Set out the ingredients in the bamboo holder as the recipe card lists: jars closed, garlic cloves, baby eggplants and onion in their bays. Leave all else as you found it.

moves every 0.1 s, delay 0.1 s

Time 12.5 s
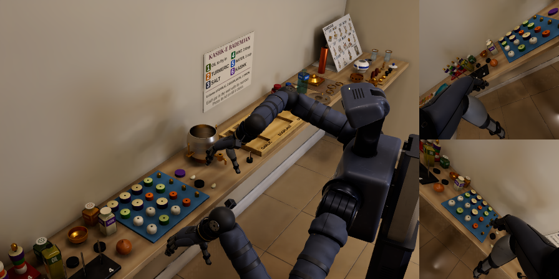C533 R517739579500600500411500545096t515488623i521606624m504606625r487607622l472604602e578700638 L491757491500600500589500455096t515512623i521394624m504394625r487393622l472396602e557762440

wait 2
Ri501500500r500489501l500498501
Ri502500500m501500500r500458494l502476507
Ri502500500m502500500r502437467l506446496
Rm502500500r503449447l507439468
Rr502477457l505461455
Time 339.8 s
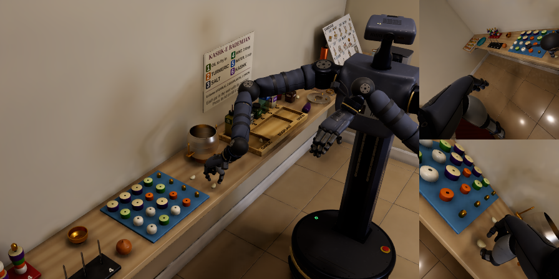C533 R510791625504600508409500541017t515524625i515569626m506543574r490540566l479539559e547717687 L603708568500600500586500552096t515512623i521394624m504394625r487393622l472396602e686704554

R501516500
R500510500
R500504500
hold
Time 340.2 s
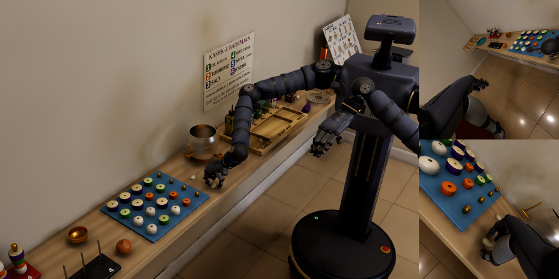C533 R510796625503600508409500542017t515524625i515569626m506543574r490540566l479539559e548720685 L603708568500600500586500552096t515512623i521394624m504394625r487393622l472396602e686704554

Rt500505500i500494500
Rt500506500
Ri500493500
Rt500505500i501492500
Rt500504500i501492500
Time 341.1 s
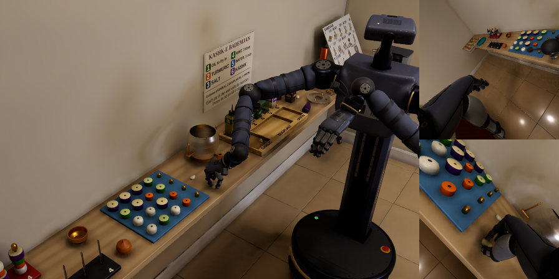C533 R510796625503600508409499542004t515532625i515559627m506543574r490540566l479539559e548720685 L603708568500600500586500552096t515512623i521394624m504394625r487393622l472396602e686704554

Rt501513495i502487495m500500497r500500497
Ri502488496m500500497l501500497
Rm500500497r500500497
Rt502511497m500500497r500500497l501501497
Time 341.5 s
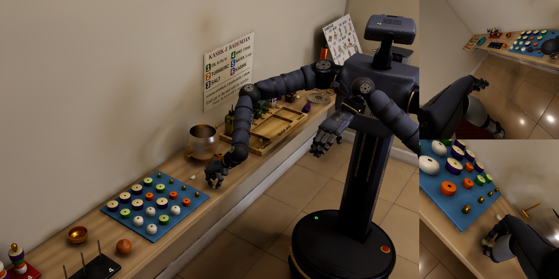C533 R510796625503600508409499542002t515533624i516557626m506544571r490540563l479539557e548720685 L603708568500600500586500552096t515512623i521394624m504394625r487393622l472396602e686704554

Rm500500497
Rm500500497r500500497l500500498
R500499500t502512497m500500497l500500498
R501492501
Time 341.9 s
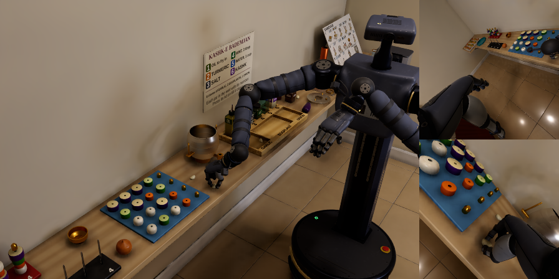C533 R510796625503600508409499542003t515533624i516557626m506544568r490540560l479540554e548720685 L603708568500600500586500552096t515512623i521394624m504394625r487393622l472396602e686704554

R502482503m500500497r500501498l500501498
R506475510
R510471518
R514470526m500501498r499501499l500501499
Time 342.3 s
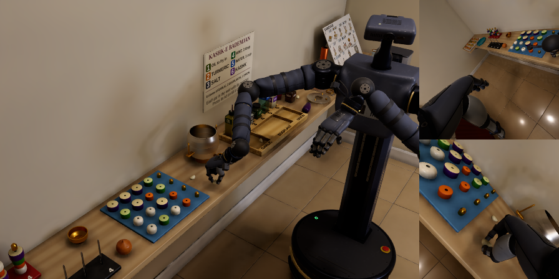C533 R511790627503600508409500542003t515533624i516557626m506544565r490541558l479540552e546717689 L603708567500600500586500552096t515512623i521394624m504394625r487393622l472396602e686704554

R518471531
R520472533
R520472534r500501499
R521475535
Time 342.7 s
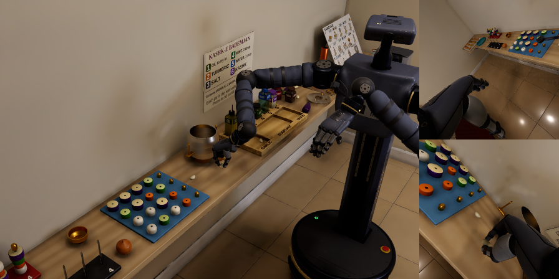C533 R519777640503600507409499542003t515533624i516557626m507545563r490542557l478541551e545711705 L603708568500600500586500552096t515512623i521394624m504394625r487393622l472396602e686704554

R521480537
R521487536
R520493533
R515497526
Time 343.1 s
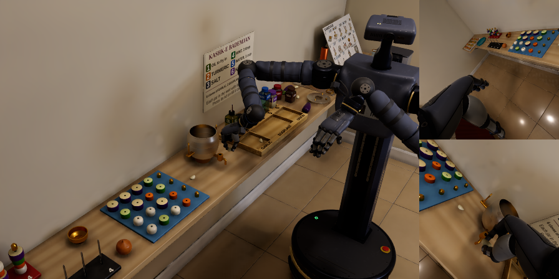C533 R528768656503600507409499542003t515533624i516557626m507545563r490542556l478541551e548706722 L603708568500600500586500552096t515512623i521394624m504394625r487393622l472396602e686704554

R511498519
R506499510
hold
hold
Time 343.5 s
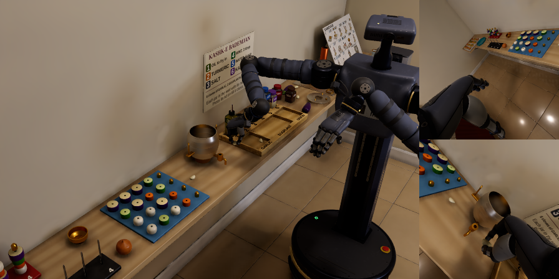C533 R533767665503600507409500542003t515533624i516557626m507545563r490542556l478541551e551705730 L603708568500600500586500552096t515512623i521394624m504394625r487393622l472396602e686704554

hold
hold
B499500500
B492500500
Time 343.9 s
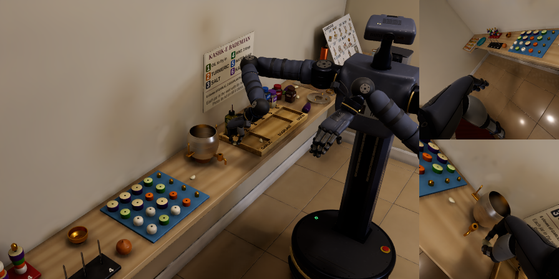C533 R533767665503600508409500542003t515533624i516557626m507545563r490542556l478541551e551705730 L603708568500600500586500552096t515512623i521394624m504394625r487393622l472396602e686704554

B480500500
B466500500
B454500500
B446500500
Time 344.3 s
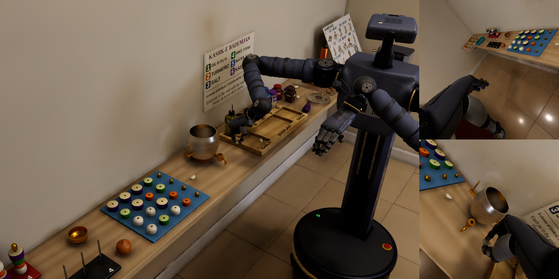C533 R537768671504600508409500542003t515533624i516557626m507545563r490542556l478541551e556705737 L607709573501600501586499552096t515512623i521394624m504394625r487393622l472396602e691704560

B442500500
B442500500
B446500500
B454500500
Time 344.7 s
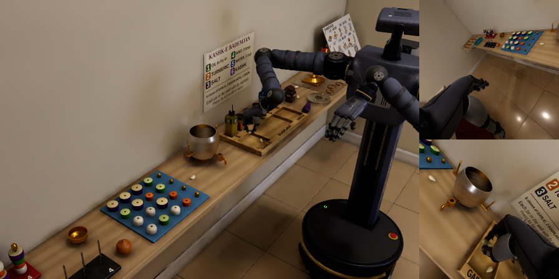C533 R553767692503600508409500542003t515533624i516557626m507545563r490542556l478541551e571705757 L623708594500600500586500552096t515512623i521394624m504394625r487393622l472396602e706704580

B464500500
B477500500
B490500500
hold
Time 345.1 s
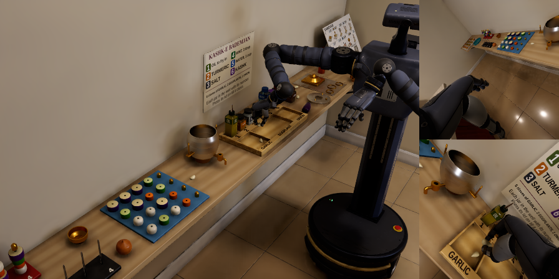C533 R563767705503600507409500542003t515533624i516557626m507545563r490542556l478541551e581705770 L633708608500600500586500552096t515512623i521394624m504394625r487393622l472396602e716704593

hold
Rt503512496i502489496
hold
hold
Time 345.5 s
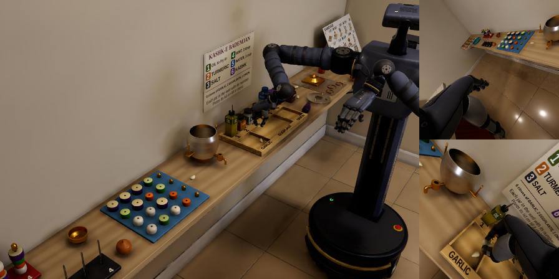C533 R563767704503600508409500542003t515533624i516557626m507545563r490542556l478541551e581705770 L633709607500600500586500552096t515512623i521394624m504394625r487393622l472396602e716704594

hold
hold
R500513500
R500527501
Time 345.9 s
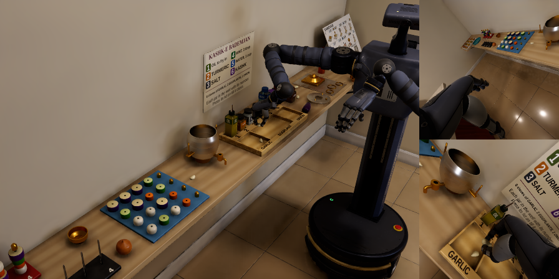C533 R563767705503600508409500542003t516533624i516558626m507545563r490542556l478541551e581705770 L633708607500600500586500552096t515512623i521394624m504394625r487393622l472396602e716704594

R500538502
R499543502
R499540501
R500531501
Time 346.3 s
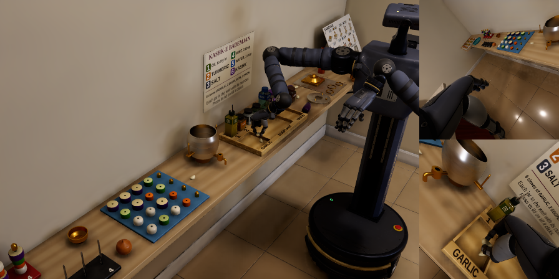C533 R563782705503600508409500542003t516533624i516558626m507545563r490542556l478541551e580709767 L633708608500600500586500552096t515512623i521394624m504394625r487393622l472396602e716704594

R501521501
R500512500
R500505500
hold
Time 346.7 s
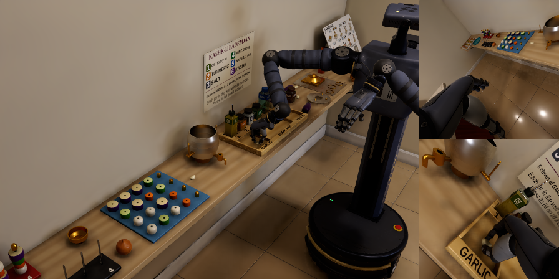C533 R563793706503600508409500542003t516533624i516558626m507545563r490542556l478541551e580712765 L633708608500600500586500552096t515512623i521394624m504394625r487393622l472396602e716704594

hold
Rt501506498i501494498
Rt501500500i500499500
Rt500499500i500501500
Rt500498500i500503500
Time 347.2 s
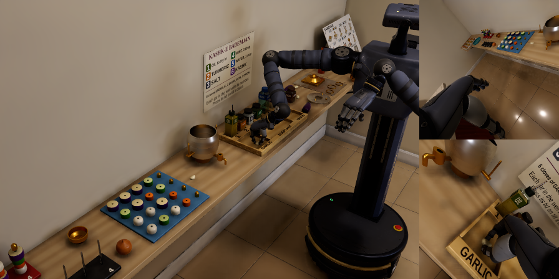C533 R563793706503600508409500542004t516533624i516558626m507545563r490542556l478541551e580712765 L633708608500600500586500552096t515512623i521394624m504394625r487393622l472396602e716704594

Rt500497500i500504500
Rt499494500i499508499m500500502r500499502l500499501
Rt499496500i499506499m500497504r500497503l501497503
Rt499499500m500500505r500499506l500498505
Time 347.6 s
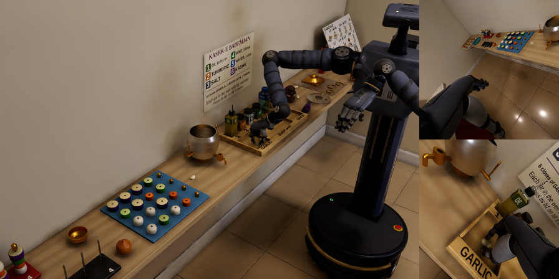C533 R563793706503600508409500542010t516529624i516563626m507545563r490542557l478541551e580712765 L633708608500600500586500552096t515512623i521394624m504394625r487393622l472396602e716704594

Rm500500504r500499504l500499503
Ri500499500m500500507r500500503l500500502
R500495500i500499500r500500502l501500502
R499486499m500500505r500500502
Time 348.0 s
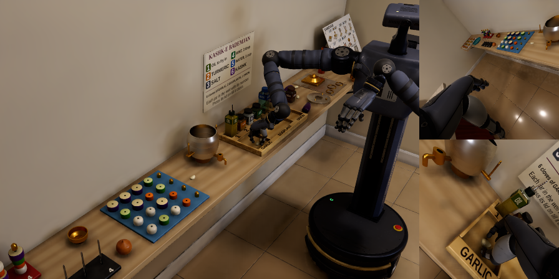C533 R563793706503600508409500542013t515527624i515567625m507544569r490540562l478539556e580712765 L633708608500600500586500552096t515512623i521394624m504394625r487393622l472396602e716704594

R493477497500501500500t500497500i500503500r500500502l501500502
R484472493500502500500r500500502l500500502
R475469490500503500500r500500502
R469468486500503500500l500500502
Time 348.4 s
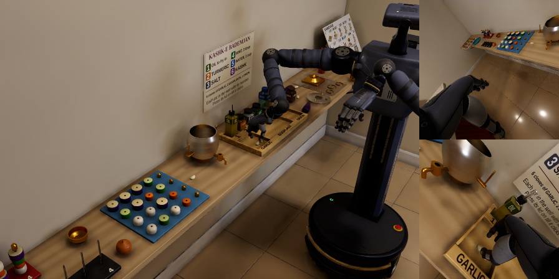C533 R559784704503600508410500543015t515526624i515569625m507544574r490540564l479539558e580710766 L633708608500600500586500552096t515512623i521394624m504394625r487393622l472396602e716704594

R466468485500503500500r500500501
R465468485500503500500
R465468486500504500500e494491482
R465468485500504500500
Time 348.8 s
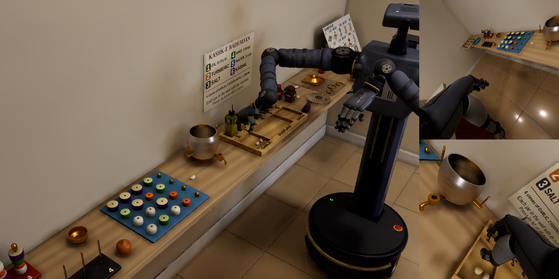C533 R544770698504600507412500548017t515525624i515570625m507544574r490540566l478539560e578708761 L633708608500600500586500552096t515512623i521394624m504394625r487393622l472396602e716704594

R467469485501503500500
R470472487500503501500
R475477489500502501500
R481483492500502500500
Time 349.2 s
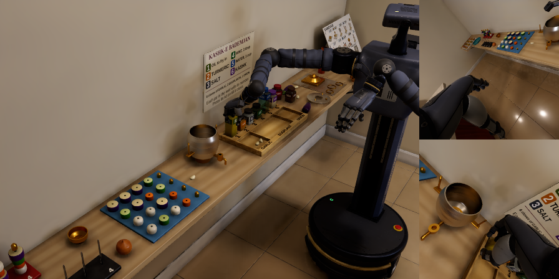C533 R530756691505600507415500552017t515525624i515570625m507544574r490540566l478539560e576704751 L633708607500600500586500552096t515512623i521394624m504394625r487393622l472396602e716704594

R488489495
R495495498
R499499500500500501500
hold
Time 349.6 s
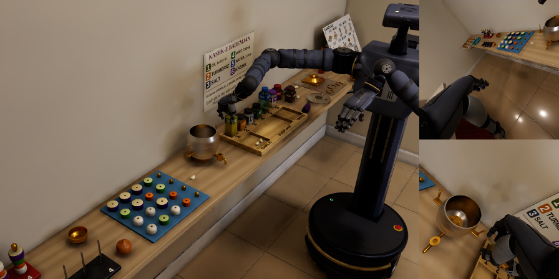C533 R524751689505600507416501554017t515525624i515570625m507544574r490540566l478539560e575703746 L633708607500600500586500552096t515512623i521394624m504394625r487393622l472396602e716704594

hold
B503500500
B512500500
B525500500
